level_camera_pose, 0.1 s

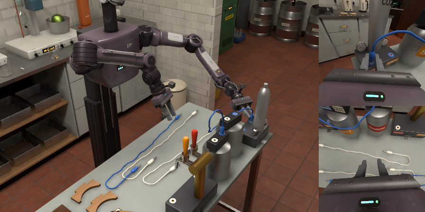R 39 827 1254, 42 88 -23, -47 -1 -89, 32. L 464 952 1426, 35 30 -89, -93 0 -37, 16. Base. Camera 1041, -1 52 85, 100 2 0
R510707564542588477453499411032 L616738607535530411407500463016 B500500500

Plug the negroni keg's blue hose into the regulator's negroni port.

R510707563542588477453499411032 L616746607535534413407500463000
